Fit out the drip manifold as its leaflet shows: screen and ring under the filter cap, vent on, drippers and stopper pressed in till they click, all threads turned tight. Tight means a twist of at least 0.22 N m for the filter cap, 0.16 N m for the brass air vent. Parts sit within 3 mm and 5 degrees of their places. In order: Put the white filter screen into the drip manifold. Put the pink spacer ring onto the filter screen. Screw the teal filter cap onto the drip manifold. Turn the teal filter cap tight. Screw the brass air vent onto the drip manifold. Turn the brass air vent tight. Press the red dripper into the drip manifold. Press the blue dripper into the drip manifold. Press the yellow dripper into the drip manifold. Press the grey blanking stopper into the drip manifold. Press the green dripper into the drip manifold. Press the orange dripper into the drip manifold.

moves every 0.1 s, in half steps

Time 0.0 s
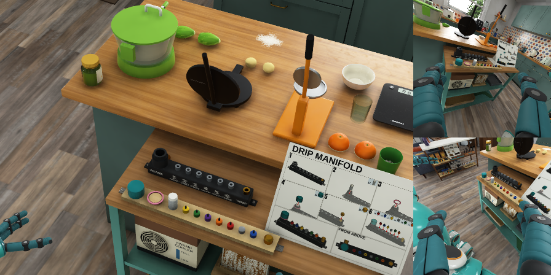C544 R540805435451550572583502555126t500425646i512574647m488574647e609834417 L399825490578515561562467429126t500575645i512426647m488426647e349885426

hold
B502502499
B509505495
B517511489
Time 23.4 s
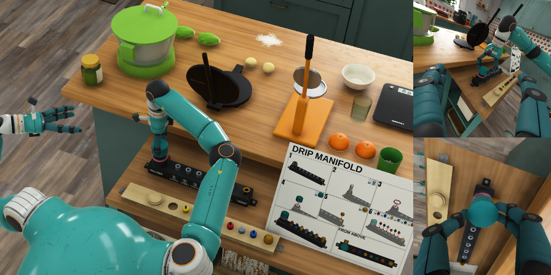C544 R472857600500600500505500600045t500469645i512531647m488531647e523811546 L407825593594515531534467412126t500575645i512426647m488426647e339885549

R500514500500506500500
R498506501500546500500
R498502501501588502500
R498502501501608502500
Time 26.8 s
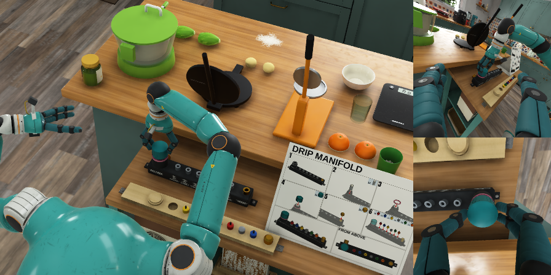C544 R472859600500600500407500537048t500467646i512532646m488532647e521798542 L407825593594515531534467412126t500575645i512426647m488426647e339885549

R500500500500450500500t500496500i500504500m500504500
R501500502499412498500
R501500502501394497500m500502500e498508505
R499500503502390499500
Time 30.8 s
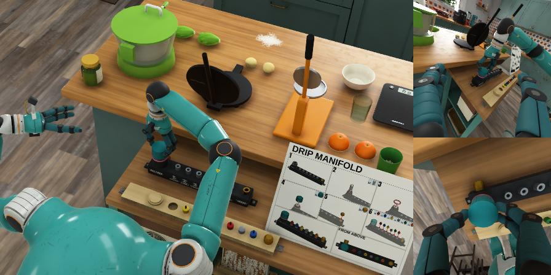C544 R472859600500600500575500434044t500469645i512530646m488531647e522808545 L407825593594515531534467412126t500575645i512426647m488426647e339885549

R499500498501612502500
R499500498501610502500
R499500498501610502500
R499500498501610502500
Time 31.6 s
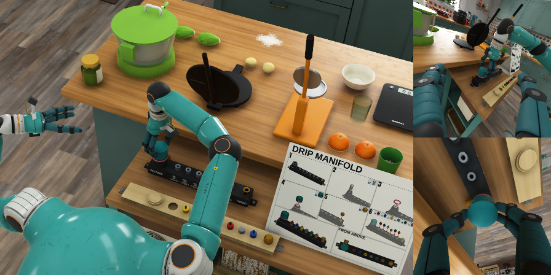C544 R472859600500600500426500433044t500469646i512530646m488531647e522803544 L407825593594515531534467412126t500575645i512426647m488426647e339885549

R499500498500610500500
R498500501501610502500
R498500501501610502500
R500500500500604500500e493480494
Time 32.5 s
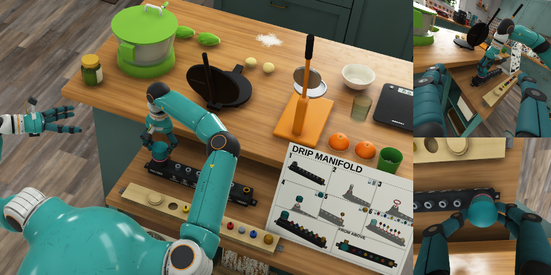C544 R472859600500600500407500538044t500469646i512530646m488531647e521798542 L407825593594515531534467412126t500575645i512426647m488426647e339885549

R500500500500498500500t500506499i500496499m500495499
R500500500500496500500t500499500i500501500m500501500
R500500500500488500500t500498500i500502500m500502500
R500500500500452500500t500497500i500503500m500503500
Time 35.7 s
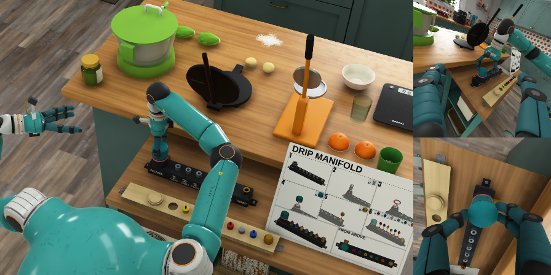C544 R472859599500600500512500599045t500469645i512530646m488531646e523813546 L407825593594515531534467412126t500575645i512426647m488426647e339885549

R498500501500588500500m500483496
R498500501500608500500t500522493i500483496m500482495e498486496
R498500501501612502500
R500500500501610502500
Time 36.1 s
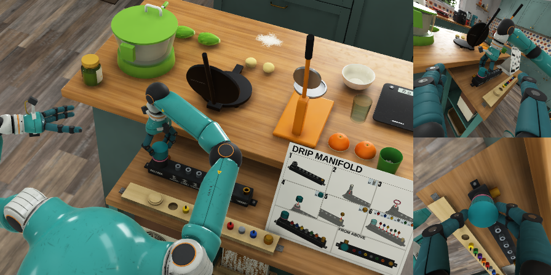C544 R472859600500600500573500568044t500469645i512530646m488531646e523811546 L407825593594515531534467412126t500575645i512426647m488426647e339885549

R500500500499610503500m500482496
R500500500498610501500
R500500500500610500500
R500500500501612502500
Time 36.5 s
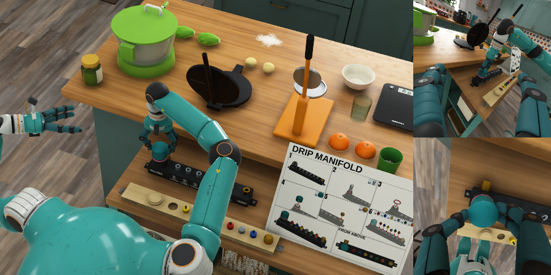C544 R472859600501600500598499481044t500469645i512530646m488531646e522809545 L407825593594515531534467412126t500575645i512426647m488426647e339885549

R500500500501612502500
R500500500499610503500
R500500500499610503500
R499500498501610502500
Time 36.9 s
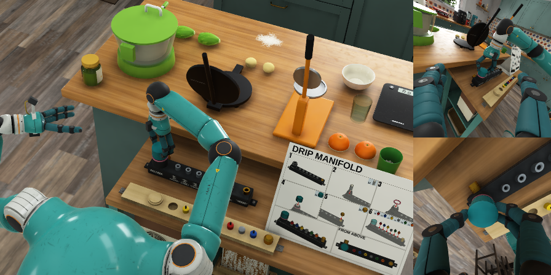C544 R472860600500600499551499414044t500469645i512530646m488531646e522808545 L407825593594515531534467412126t500575645i512426647m488426647e339885549

R499500498501610502500
R499500498501610502500e502484495
R499500498501612502500
R499500498501612502500
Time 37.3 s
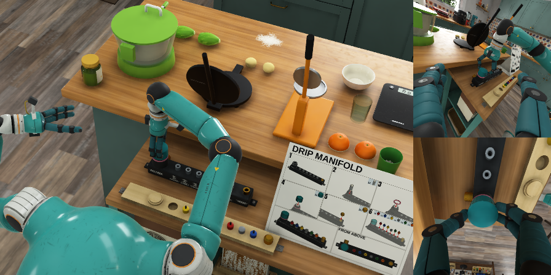C544 R472860600500600500470500405044t500469645i512530646m488531646e522805544 L407825593594515531534467412126t500575645i512426647m488426647e339885549

R499500498501610502500
R497500499500610500500
R497500499500610500500
R497500499501610502500
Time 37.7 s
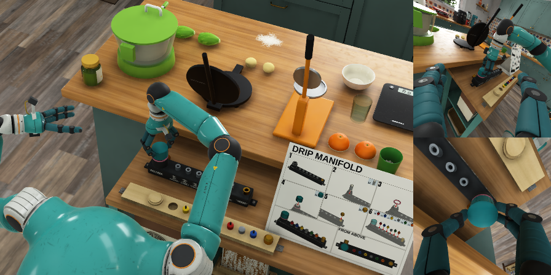C544 R472860600500600499409500459044t500469645i512530646m488530646e522803544 L407825593594515531534467412126t500575645i512426647m488426647e339885549

R499500498501612502500
R500500500500612500500e494476492
R498500501500602500500
R498500501500564500500
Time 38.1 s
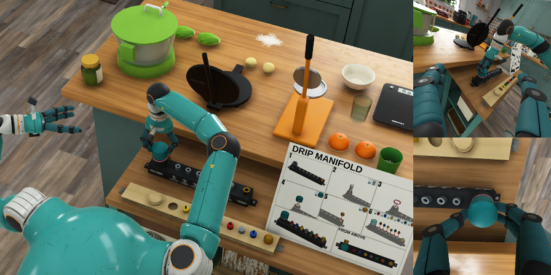C544 R472860599500600500406500534044t500469645i512530646m488530646e521799543 L407825593594515531534467412126t500575645i512426647m488426647e339885549

hold
hold
R500500500502500499500
hold
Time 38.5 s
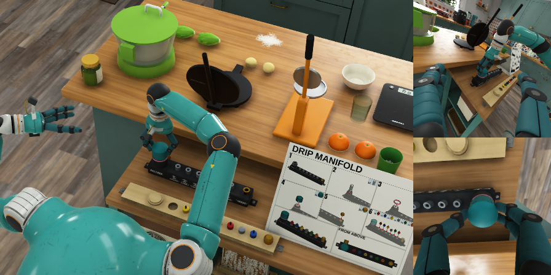C544 R472860599500600500407500538044t500469645i512530646m488530646e521798542 L407825593594515531534467412126t500575645i512426647m488426647e339885549

R500500500500500500500
Rt500517495i500488497m500487497
Rt500506499i500496499m500495499
R500500500500498500500t500499500i500501500m500501500
R500500500500496500500t500498500i500502500m500502500
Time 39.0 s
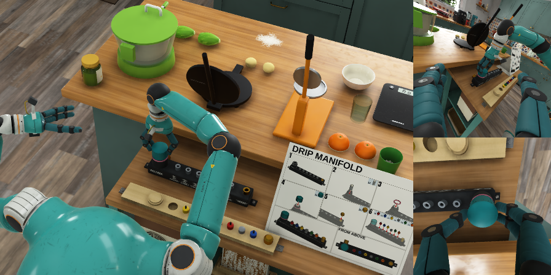C544 R472860599500600500407500537047t500467645i512531646m488532647e521798542 L407825593594515531534467412126t500575645i512426647m488426647e339885549

R500500500500488500500t500497500i500503500m500503500
R501500502499452498500t500497500i500504500m500504500
R501500502499412498500t500497500
R500500500500394500500
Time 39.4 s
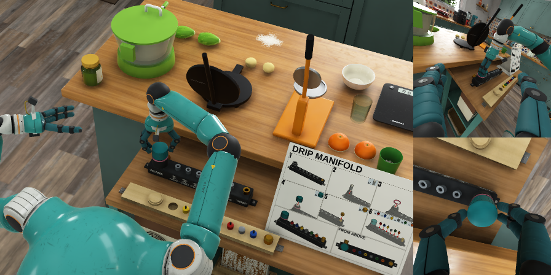C544 R472860600500600500400500502053t500464645i512534646m488535646e521800543 L407825593594515531534467412126t500575645i512426647m488426647e339885549

R500500500502390499500
R501500502501390497500i500501500
R499500503499390498500
R498500501500390500500
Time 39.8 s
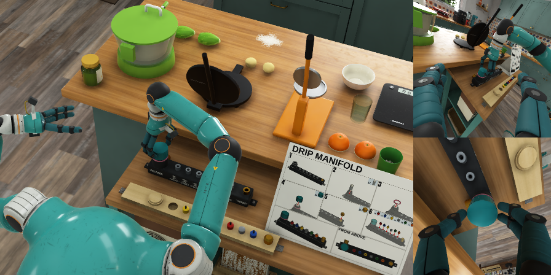C544 R472860600500600500432500427055t500463645i512535646m488536646e522804544 L407825593594515531534467412126t500575645i512426647m488426647e339885549

R500500500502390499500
R500500500501390497500
R498500501501388497500
R498500501499388498500
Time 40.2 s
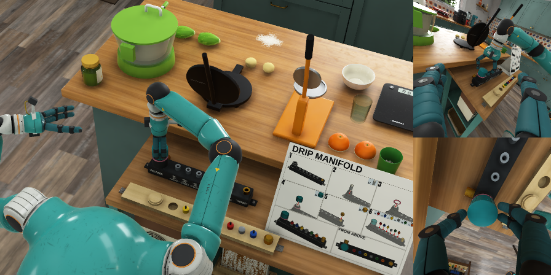C544 R472860600500600500520500402055t500463645i512535646m488536646e523806545 L407825593594515531534467412126t500575645i512426647m488426647e339885549

R498502501499390498500
R497500499500390500500
R499500498500390500500
R500500500501390497500
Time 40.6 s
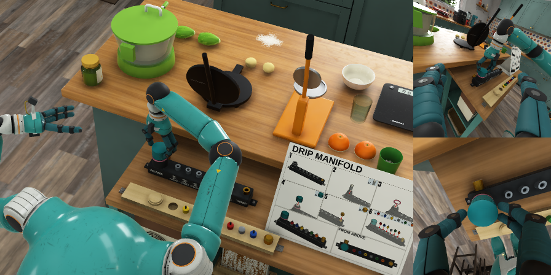C544 R472860600500600500580500440055t500463645i512535646m488536646e523809545 L407825593594515531534467412126t500575645i512426647m488426647e339885549

R498500501501390497500
R500500500499390498500
R499500498500390500500
R499500498500390500500e504500498
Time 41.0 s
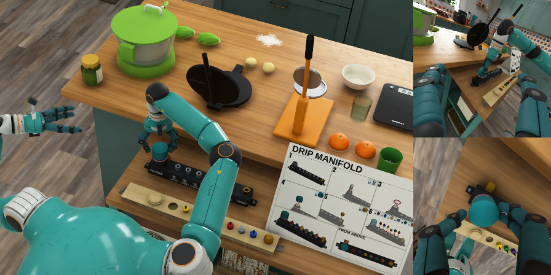C544 R472860600500600500595500530055t500463645i512535646m488536646e523811546 L407825593594515531534467412126t500575645i512426647m488426647e339885549

R502500499499390498500
R500500500499390498500
R500502500500390500500t500504500i500496500m500496500
R502500499502390499500t500505500m500495500
